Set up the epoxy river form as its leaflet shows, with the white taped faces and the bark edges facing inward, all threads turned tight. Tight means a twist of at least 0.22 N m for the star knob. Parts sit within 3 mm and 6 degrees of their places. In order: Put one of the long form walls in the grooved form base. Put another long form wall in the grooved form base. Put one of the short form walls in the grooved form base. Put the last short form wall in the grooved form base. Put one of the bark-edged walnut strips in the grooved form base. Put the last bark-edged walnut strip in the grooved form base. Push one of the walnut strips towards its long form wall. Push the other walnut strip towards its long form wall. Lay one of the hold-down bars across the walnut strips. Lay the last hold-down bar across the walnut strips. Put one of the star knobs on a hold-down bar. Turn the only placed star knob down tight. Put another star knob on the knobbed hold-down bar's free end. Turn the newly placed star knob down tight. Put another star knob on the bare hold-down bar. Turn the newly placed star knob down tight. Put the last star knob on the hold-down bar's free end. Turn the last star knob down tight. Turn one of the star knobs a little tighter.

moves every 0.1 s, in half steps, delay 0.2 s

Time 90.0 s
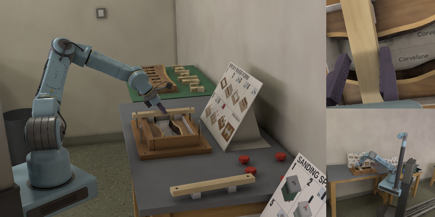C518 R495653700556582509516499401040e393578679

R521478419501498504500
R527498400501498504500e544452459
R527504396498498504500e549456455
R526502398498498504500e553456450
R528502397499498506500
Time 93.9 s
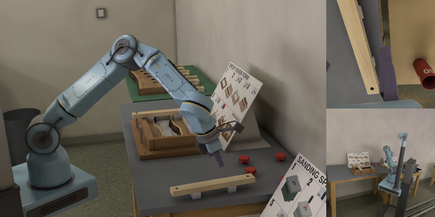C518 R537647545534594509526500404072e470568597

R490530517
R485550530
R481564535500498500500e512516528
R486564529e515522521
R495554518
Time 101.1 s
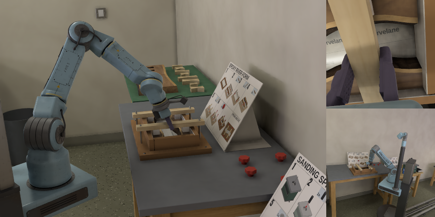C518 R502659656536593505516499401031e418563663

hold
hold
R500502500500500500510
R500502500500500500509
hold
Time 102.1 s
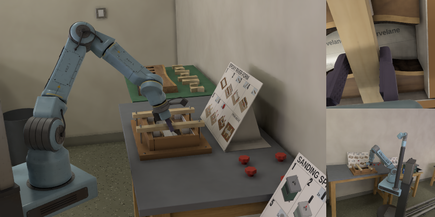C518 R502659656536593505516499401040e419563663

R506446491500500500532
R519444479499502498500e490488490
R539458458499504496500e515494487
R557484435498506494500
R570502419500508493500
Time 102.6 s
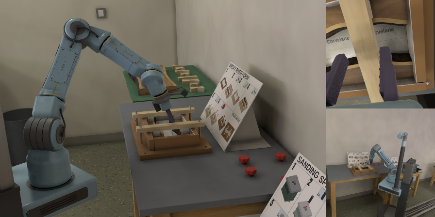C518 R505647653537593504515499401055e417559659

R573508417500508493500
R572506418500508493500
R572506418500508493500
R571506416500506493500
R572506418500506493500
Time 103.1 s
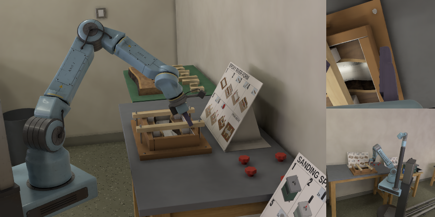C518 R524647631543590501508498400072e437562651

R572506418500508493500
R570506419500508493500
R572506418501506492500e566532458
R572506418501506492500e565534457
R572506418499506491500
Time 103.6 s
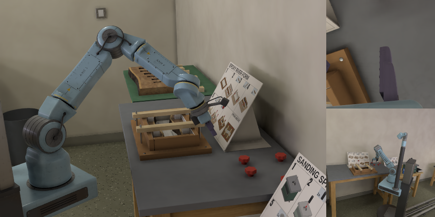C518 R544649608548588498501497400072e456569640

R571504416499508491500
R572506418500508493500
R573506417501506492500
R573506417501506492500
R571504416501506492500
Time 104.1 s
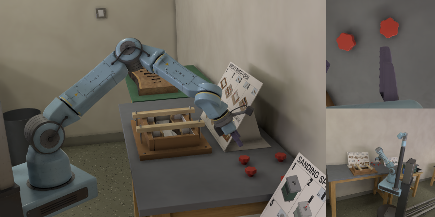C518 R564651585554584495494498400072e473579625

R570506419500506493500
R568506423499506491500
R557504435500506493500
R541502454501504494500
R524500476
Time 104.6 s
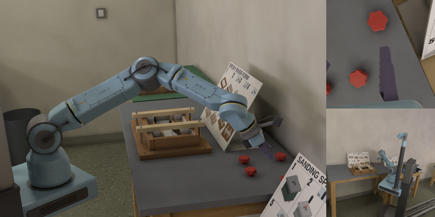C518 R583653563559580492488499401072e485594606

R510500490
hold
hold
R501506504498508497474
R502514506495516493500
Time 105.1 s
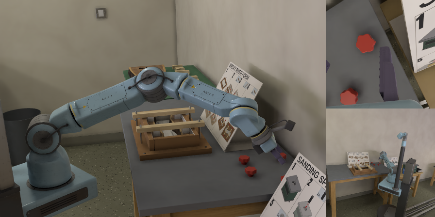C518 R588653558560579492487500401072e487597602

R502526513494526487500
R502534513489538481500
R504540519486546473500
R504542519486546470500
R505538514490534473500
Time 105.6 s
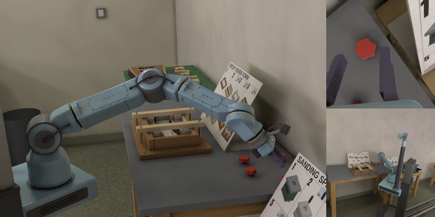C518 R588659561565571471463496407046e487605619

R510538508492522479500
R513538498495512489500
R515536497498504497500
R513530494
R511524495500500500460
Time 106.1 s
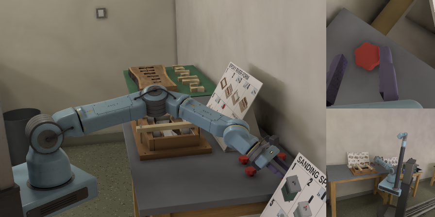C518 R590670563567556452442499419046e488622627

R506514498500500500460
R502504499500500500460
R500502500500500500465
hold
hold
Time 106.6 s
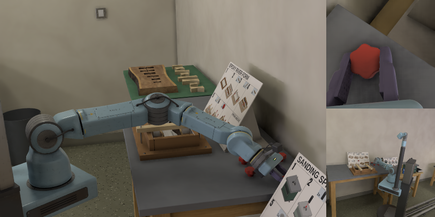C518 R592674562567556451442499419033e489626626

hold
hold
R500484500
R500462500
R500430500
R498406504
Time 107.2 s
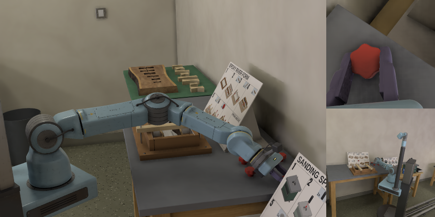C518 R592672562567556451442499419032e489624626

R489400520500494500500
R480410538500486500500
R474440553500482500500
R468472559500480500500e461410520
R466488563500478500500e459418519
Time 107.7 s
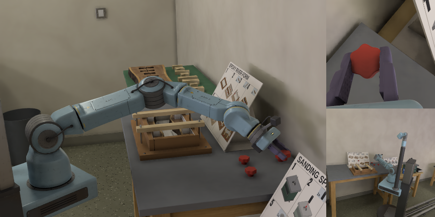C518 R589648568571556456448499415032e483604631

R463490565500478500500e461438525
R464496567500478500500e464460533
R464496567500476500500e464474543
R456494577500472500500e459482553
R450492592500468500500e451482559
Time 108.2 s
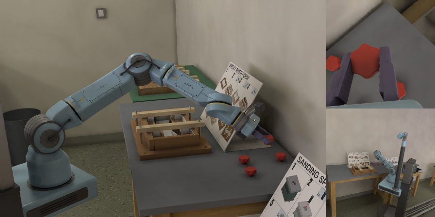C518 R579646586578556472466500406032e472588639

R445492600500466500500e447480557
R446494597500466500500e447478550
R444494601500464500500e445474544
R444494601500466500500e447474535
R443494599501466502500e446472531
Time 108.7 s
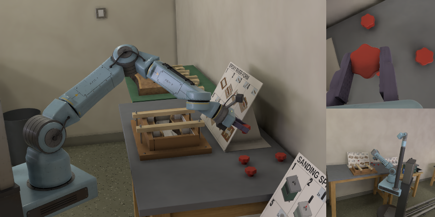C518 R565643611583555497496499400032e457582654

R443494599500466503500
R444492601498464501500
R442492602500464500500
R441492600501466502500
R441496597501466502500
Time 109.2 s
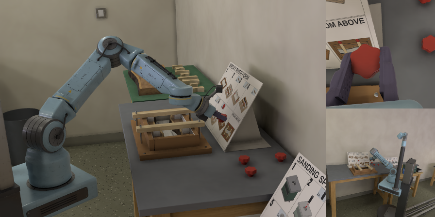C518 R549641638580556523529499404032e442575661

R448504590500468500500e463490516
R455516578500472500500e472502520
R471528550500482500500
R488534518
R498524504
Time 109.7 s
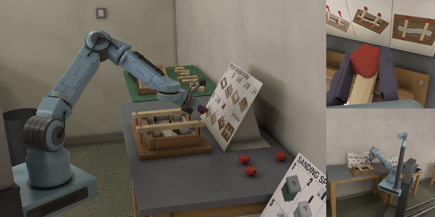C518 R534643662570556545555499416032e434573665

R500508500
hold
hold
R500506497498500501500
R502510496
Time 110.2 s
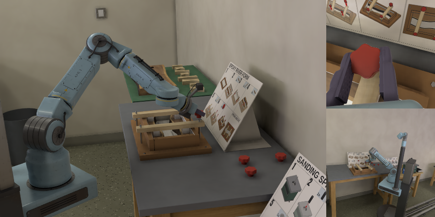C518 R534647663569556546556499417032e435575666

R502512496
R502510499
R500508500
R500508500
R500506500
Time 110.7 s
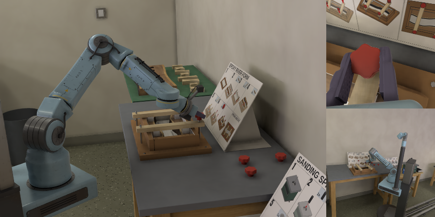C518 R534649663569557546556499417032e436576666

R500506500
hold
hold
R502504499498500501519
hold
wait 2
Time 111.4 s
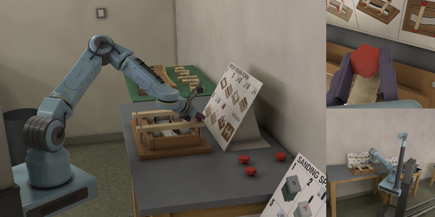C518 R534650662568557545556499417036e436577667

hold
hold
R502498499
R504496495
R504496495496500508500e500500500
R500500497486500525500e496508508
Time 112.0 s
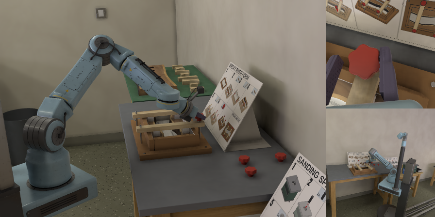C518 R534650662568557545556499417052e437577666

R497504500478500535500e498512511
R498504497475500537500
R498504497475500537500
R498504497473500538500
R496504498473500541500e526522499
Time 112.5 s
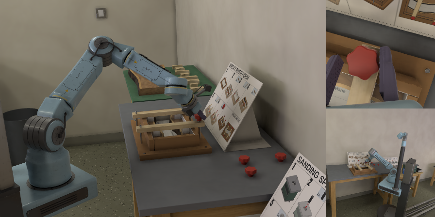C518 R534650661548582532556500417052e438578667

R495504496471502542500
R495504496471502545500
R496502498472500544500
R498502497473498541500
R502502496481488525500
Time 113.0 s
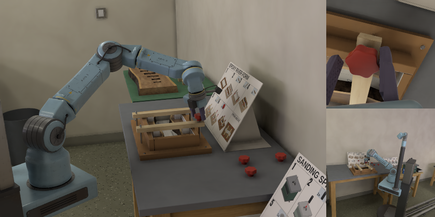C518 R533651661511599508557500418052e448584664

R508502497493470507500
R510500503498442501500
R512502514501420502500
R511502519501408502500
R508500519500406500500
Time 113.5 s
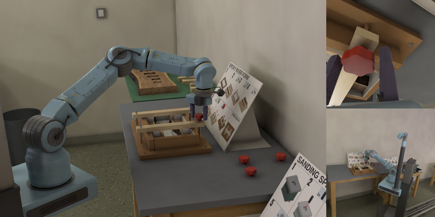C518 R535652662499600499585500447052e455588661

R502500520500406500500e501506504
R499500520502408499500
R495500521502408499500
R494498519500406500500
R491500519500406500500
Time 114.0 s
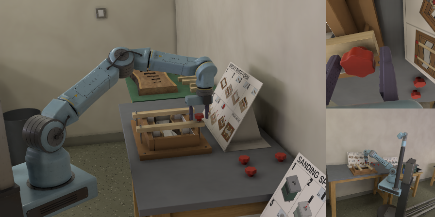C518 R535652667500600499594500534052e455588661

R488500514500408500500
R483500504500426500500
R484500494500450500500
R491500494500472500500
hold
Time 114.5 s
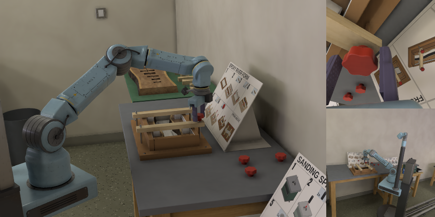C518 R532652669500600500547500588052e452585661

R500500500
hold
R500500500500500500460
R500500500500500500460
R500500500500502500460
R500500500500502500461
